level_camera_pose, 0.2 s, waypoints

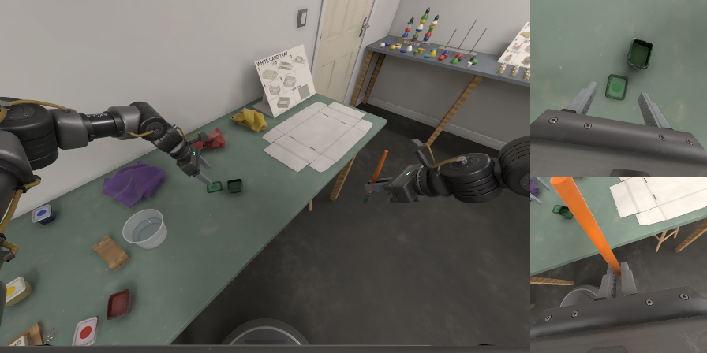R 302 441 361, -43 74 51, 77 0 64, 10. L -218 558 515, 41 91 10, 24 0 -97, 74. Base. Head 0 48. Camera 641, 0 74 67, 100 0 0
R576610340457574551577500564010 L446640379541591510524500403074 B500500500 E500500

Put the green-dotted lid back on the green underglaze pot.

R575610340457574552577500564000 L445639379541591510524500403074
